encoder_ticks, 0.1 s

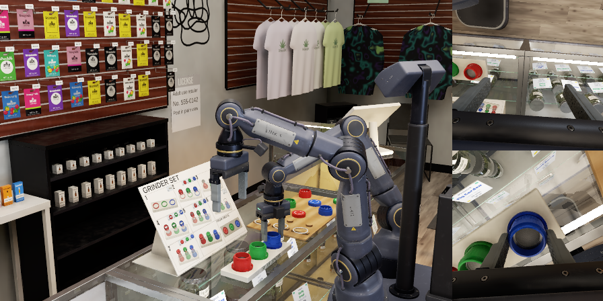R joints -36 39 6 91 -21 66 -100, 408 51 56, 0 0 -100, -47 -88 0, 55. L joints -23 0 -46 59 -20 111 -32, 308 472 323, 0 0 -100, 0 100 0, 110. Torso joints 535. Base. Camera -368 1510 748, 54 -81 -23, -83 -55 0
1642,2489,2120,3078,1813,2796,912,55,1786,2050,1521,2723,1823,3314,1685,110,535,0,0,2048

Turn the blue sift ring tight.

1590,2491,2043,3081,1859,2779,1223,45,1786,2051,1521,2721,1824,3315,1684,110,535,0,0,2048
